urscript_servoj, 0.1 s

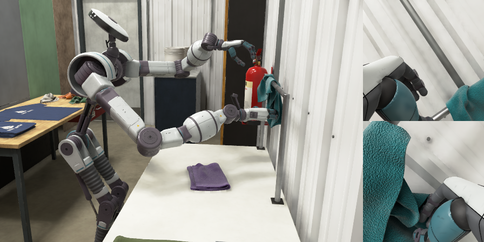R joints 69 23 -42 82 7 -28 122, 994 -33 1090, 56 82 -14, 82 -57 0, 14, tips 26 41 152, 29 78 155, 6 74 154. L joints 104 42 -59 106 32 -65 52, 869 120 1358, 63 -10 -77, -76 13 -64, 45, tips 21 -26 153, 30 -91 154, 6 -91 154. Torso joints 485. Base. Camera 756 -1805 1502, -13 96 -26, 99 14 0
servoj([1.2103, 0.4038, -0.7347, 1.4275, 0.1193, -0.4811, 2.1374]) # right
rq_move(224) # right
set_thumb([0.026, 0.041, 0.152]) # right
set_index([0.029, 0.078, 0.155]) # right
set_middle([0.006, 0.074, 0.154]) # right
servoj([1.8209, 0.7407, -1.0251, 1.8538, 0.5621, -1.1392, 0.9086]) # left
rq_move(159) # left
set_thumb([0.021, -0.026, 0.153]) # left
set_index([0.030, -0.091, 0.154]) # left
set_middle([0.006, -0.091, 0.154]) # left
set_torso([0.485])
set_base([0.000, 0.000, 0.0000])

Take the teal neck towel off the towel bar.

rq_move(163) # right
set_thumb([0.020, 0.025, 0.153]) # right
set_index([0.030, 0.090, 0.155]) # right
set_middle([0.006, 0.088, 0.155]) # right
set_base([0.000, 0.000, -0.0002])
